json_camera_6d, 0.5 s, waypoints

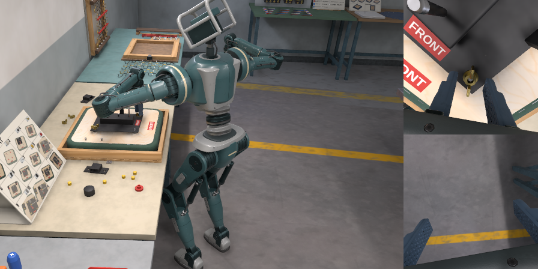R 160 -388 2380, -4 87 50, -100 -4 -2, 110. L -332 -121 2025, -3 88 48, -54 -42 73, 35. Base. Camera 1030, 4 -87 -50
{"right": {"position": [0.160, -0.388, 2.380], "rotation": [-0.002, 0.498, -0.867, -0.999, -0.036, -0.019], "gripper": 0.110}, "left": {"position": [-0.332, -0.121, 2.025], "rotation": [-0.838, 0.239, -0.490, -0.544, -0.416, 0.728], "gripper": 0.035}, "base": [0.000, 0.000, 0.000]}

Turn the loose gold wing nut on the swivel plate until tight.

{"right": {"position": [0.160, -0.388, 2.379], "rotation": [0.008, 0.498, -0.867, -0.999, -0.032, -0.027], "gripper": 0.110}, "left": {"position": [-0.332, -0.121, 2.025], "rotation": [-0.838, 0.239, -0.490, -0.545, -0.416, 0.728], "gripper": 0.000}, "base": [0.000, 0.000, 0.000]}
